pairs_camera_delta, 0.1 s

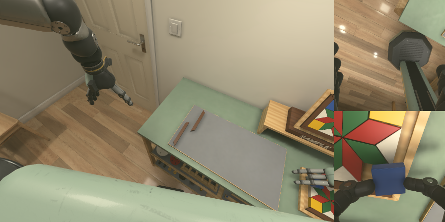R 672 321 607, -1 57 82, -97 -22 14, 34, tips 0 -27 129, 23 86 141, 0 25 131, -23 82 143. L -219 -44 535, 0 58 82, 99 14 -10, 126, tips 0 76 145, 23 -74 147, 0 -74 147, -23 -74 147. Base. Camera 732, 0 -58 -82

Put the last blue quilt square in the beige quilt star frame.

R: position x=+17 y=-2 z=+3 rotation rx=+0.0 ry=+8.1 rz=+10.8 grip=-15 thumb thumb_x=+0 thumb_y=+3 thumb_z=-1 index index_x=+0 index_y=-2 index_z=+1 middle middle_x=+0 middle_y=-6 middle_z=-2 ring ring_x=+0 ring_y=+0 ring_z=+0 | L: position x=+0 y=+0 z=+0 rotation rx=+0.0 ry=+0.1 rz=+0.0 | base forward=+0 left=+0 turn_left=+0.0
